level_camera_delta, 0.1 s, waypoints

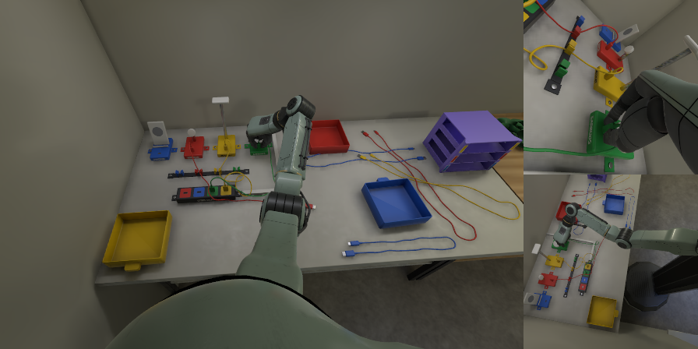R -12 677 685, -3 97 23, -96 -9 27, 0, tips 12 43 149, 21 69 152, 8 53 79, -13 50 70. Base. Head -17 51. Camera 720, 0 78 62, 100 0 0

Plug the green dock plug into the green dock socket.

R500498500499484500512t508490500i499512499m499499509r500500508 B500500500 E501500
